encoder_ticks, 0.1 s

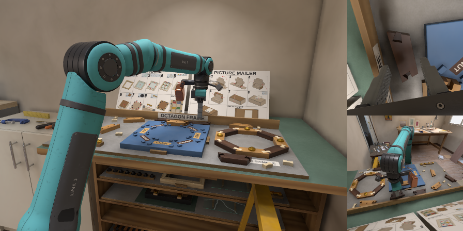R joints 10 17 79 1 84 -118, 818 -136 74, 0 1 -100, -95 -30 0, 47. Base. Camera -138 -461 338, 87 42 -26, 44 -90 1
2165,2240,2950,2054,3001,705,47,0,0,2048

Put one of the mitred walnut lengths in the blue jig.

2164,2238,2961,2049,2989,701,47,0,0,2048
